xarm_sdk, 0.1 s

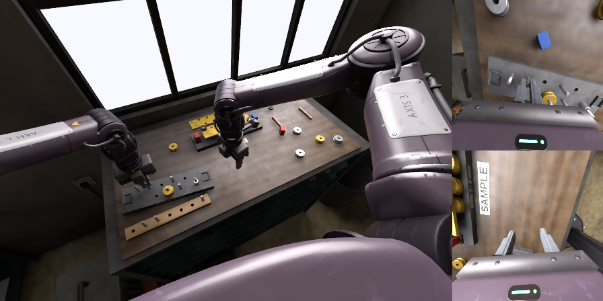R 484 -175 106, 3 -8 -100, -94 -33 0, 52. L 513 148 71, -1 0 -100, 17 -99 0, 8. Base. Camera 129 -24 660, 58 -20 -79, -32 -95 0
right.set_servo_cartesian([484.3, -174.8, 106.5, 180.0, -4.8, -70.6])
right.set_gripper_position(404)
left.set_servo_cartesian([512.6, 148.4, 71.4, -180.0, 0.3, 9.9])
left.set_gripper_position(63)
base.move(0.0, 0.0, 0.0)

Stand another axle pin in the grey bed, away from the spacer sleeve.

right.set_servo_cartesian([484.3, -174.9, 106.4, 180.0, -4.8, -70.6])
left.set_servo_cartesian([511.7, 147.9, 67.9, -180.0, 0.3, 9.9])
left.set_gripper_position(2)
base.move(0.1, 0.0, 0.0)
